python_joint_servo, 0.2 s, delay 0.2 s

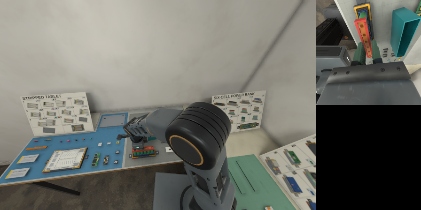R joints -53 18 120 -4 45 134, 294 292 935, 1 -7 -100, 98 19 -1, 19. Torso joints 498. Base. Camera 21 172 1530, 72 6 -69, 8 -100 0
arm.servo_j([-0.919, 0.318, 2.090, -0.067, 0.787, 2.343])
arm.gripper.move(0.019)
torso.move(0.498)
base.move(0.000, 0.000, 0.000)

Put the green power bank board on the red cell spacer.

arm.servo_j([-0.840, 0.475, 1.797, -0.044, 0.903, 2.243])
arm.gripper.move(0.035)
